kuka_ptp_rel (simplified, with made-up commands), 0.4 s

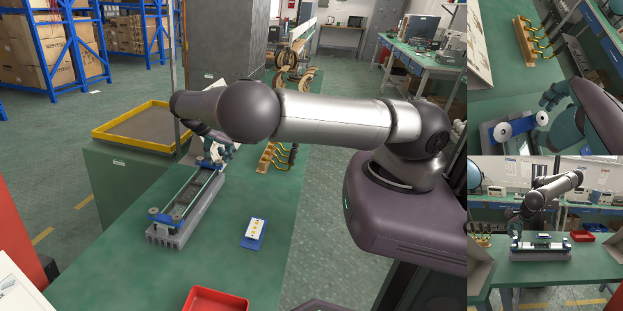R joints -32 81 -72 81 -140 -76 -81, 523 -146 918, 1 0 -100, -70 -72 -1, 37, tips 15 21 125, 24 73 125, 7 73 125, -10 40 65, -21 39 59. Torso joints 751. Base. Camera 258 587 1376, 24 -84 -49, -95 -30 4

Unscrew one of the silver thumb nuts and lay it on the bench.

PTP_REL {A1 13.76, A2 0.59, A3 2.39, A4 -12.20, A5 12.03, A6 -21.65, A7 37.73}
GRIP(37.1)
SET_little({little_x -0.4, little_y 0.0, little_z 1.1})
